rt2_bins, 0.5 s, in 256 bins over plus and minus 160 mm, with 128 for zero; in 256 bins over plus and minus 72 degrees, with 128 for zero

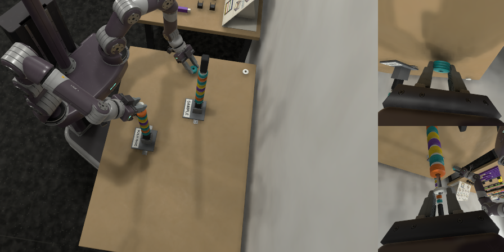R 382 23 399, 11 70 -71, -99 16 0, 29. L 313 469 30, 71 -2 -71, 3 100 0, 38. Base. Camera 845 -329 1568, -21 32 -93, 78 63 4

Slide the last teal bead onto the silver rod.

0 128 127 102 128 128 128 202 139 79 197 130 128 111 179 128 128 128
